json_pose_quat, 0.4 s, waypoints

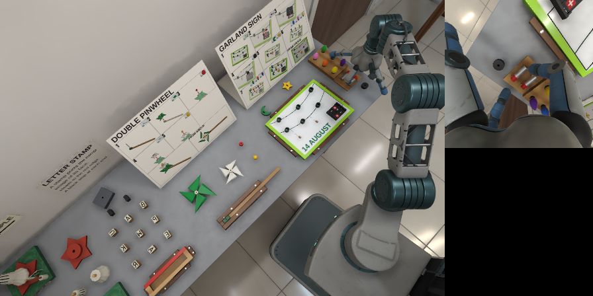R 426 -537 53, 0 0 -100, 99 -13 0, 160, tips 0 -126 136, 39 0 158, 0 126 136, -39 0 158. Base. Camera 340 221 1040, 29 -18 -94, -75 -65 -11
{"arm": {"position": [0.426, -0.537, 0.053], "rotation": [0.001, 0.753, 0.659, 0.000], "gripper": 0.160, "thumb": [0.000, -0.126, 0.136], "index": [0.039, 0.000, 0.158], "middle": [0.000, 0.126, 0.136], "ring": [-0.039, 0.000, 0.158]}, "base": [0.000, 0.000, 0.000]}

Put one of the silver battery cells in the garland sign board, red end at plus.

{"arm": {"position": [0.426, -0.537, 0.027], "rotation": [0.002, 0.752, 0.659, 0.000]}}
